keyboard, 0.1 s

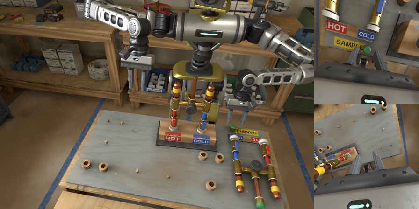R -73 475 624, -7 96 -28, -97 0 25, 35. L 350 674 624, -3 97 -24, -99 0 14, 46. Base. Camera 739, 0 67 74, 100 0 0

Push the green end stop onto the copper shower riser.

L> a1 f10 s1
